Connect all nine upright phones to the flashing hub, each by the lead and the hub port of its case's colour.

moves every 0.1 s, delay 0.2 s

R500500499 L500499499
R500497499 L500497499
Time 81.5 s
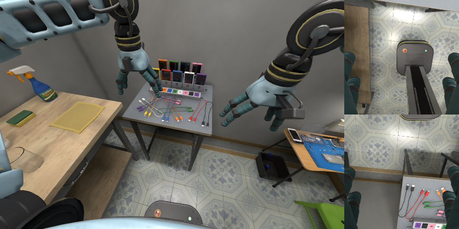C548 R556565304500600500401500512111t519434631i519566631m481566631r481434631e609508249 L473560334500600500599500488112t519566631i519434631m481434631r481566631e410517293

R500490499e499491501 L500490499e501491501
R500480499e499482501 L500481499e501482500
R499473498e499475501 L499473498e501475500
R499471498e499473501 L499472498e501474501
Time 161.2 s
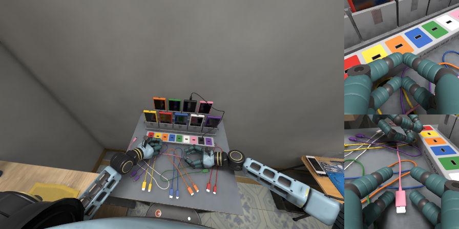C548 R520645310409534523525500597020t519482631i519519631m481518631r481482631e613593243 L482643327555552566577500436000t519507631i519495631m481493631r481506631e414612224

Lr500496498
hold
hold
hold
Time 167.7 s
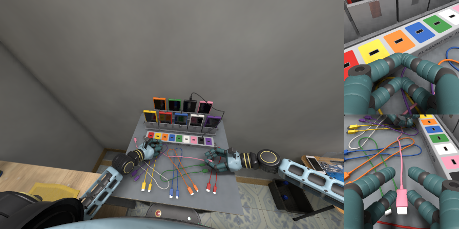C548 R547634301417552522526500597015t519485631i519516631m481514633r481486633e627567231 L482647328555552566577500436000t519505628i519496630m481495630r481504630e414612225

R521491492
R512494495
hold
hold
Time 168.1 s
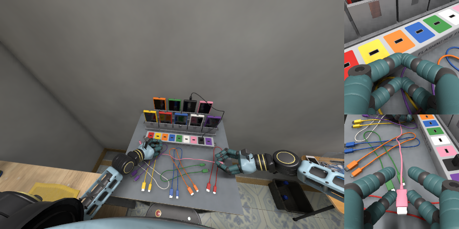C548 R556631298419554522526500596015t519485631i519516631m481514633r481486633e628560227 L482647328555552566577500436000t519505628i519496630m481495630r481504630e414612225

hold
hold
hold
hold
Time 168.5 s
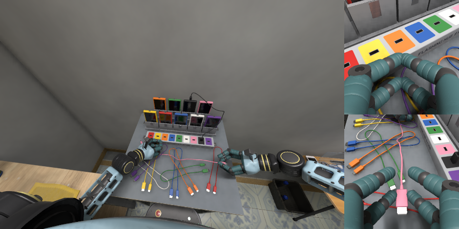C548 R557630298419554522526500597015t519485631i519516631m481514633r481486633e628559227 L482647328555552566577500436000t519505628i519496630m481495630r481504630e414612225

R505497497 L499501499
R510495495
R517491492500501499500
R522489491500501498500
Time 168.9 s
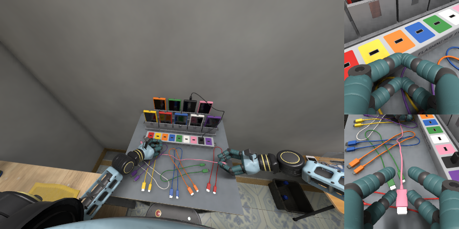C548 R558630297419555522526500597015t519485631i519516631m481514633r481486633e628558226 L482647328555552566577500436000t519505628i519496630m481495630r481504630e414612225

R524487490499501498500
R525486490499501498500
R525486490499501498500
R525486490499501497500
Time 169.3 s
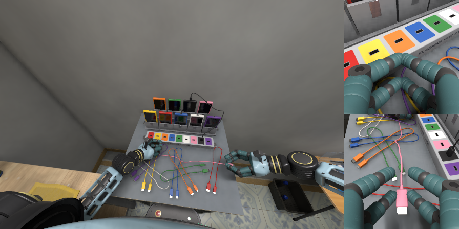C548 R565627295420556522527500596015t519485631i519516631m481514633r481486633e628549223 L482647328555551566577500436000t519505628i519496630m481495630r481504630e414612225

R525486490
R525485491499501497500
R525484491
R524484491499501497500e494482486
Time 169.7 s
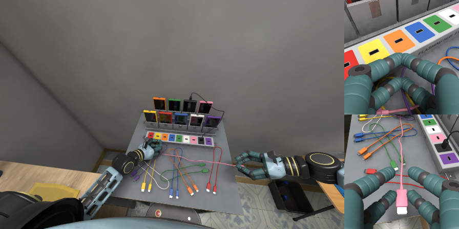C548 R574622291422559523529500596015t519485631i519516631m481514633r481486633e627541219 L482647328555551566577500436000t519505628i519496630m481495630r481504630e414612225

R524485490e495488485
R524485491500501497500e494490483
R525484491e494491482
R525484491499501497500e494494483
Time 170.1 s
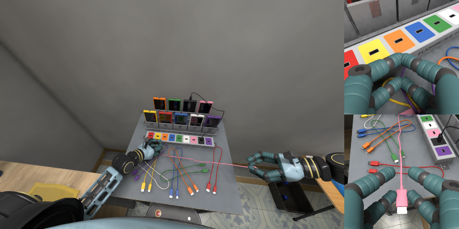C548 R582617288424561523530500595015t519485631i519516631m481514633r481486633e625536215 L482647328555551566577500436000t519505628i519496630m481495630r481504630e414612225

R524483491e494495482
R524484491499500498500e495498485
R521486492e496498488 L499501500
R517488494500500499500
